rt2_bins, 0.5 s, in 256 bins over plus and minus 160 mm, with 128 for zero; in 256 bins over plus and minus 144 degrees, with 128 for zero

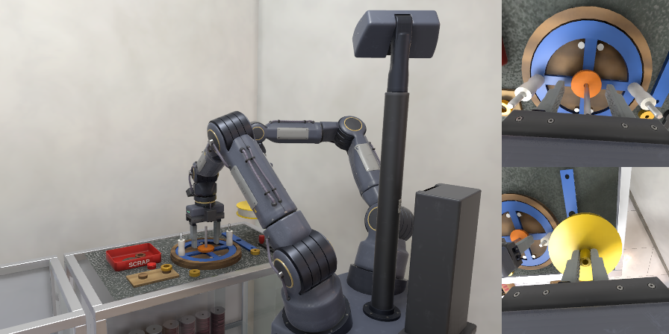R 478 -76 161, 0 0 -100, -23 -97 0, 16. L 520 102 47, 0 0 -100, -23 -97 0, 66. Base. Camera -463 923 516, 68 -71 -18, -72 -70 1

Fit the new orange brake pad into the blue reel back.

0 142 174 128 128 128 128 255 120 176 183 128 128 128 135 128 128 128
